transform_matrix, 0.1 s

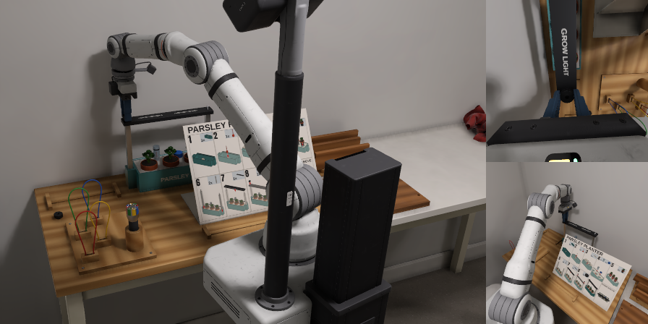R 734 149 256, 0 0 -100, -99 13 0, 25. Base. Camera -875 784 984, 74 -50 -46, -55 -84 3
matrix: -0.130 -0.992 0.005 0.734 -0.992 0.130 0.000 0.149 -0.001 -0.005 -1.000 0.256; gripper: 0.025
base: 0.000 0.000 0.000

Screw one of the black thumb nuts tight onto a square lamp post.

matrix: -0.578 -0.816 0.009 0.734 -0.816 0.578 0.002 0.148 -0.007 -0.006 -1.000 0.257; gripper: 0.018
base: 0.000 0.000 -0.001
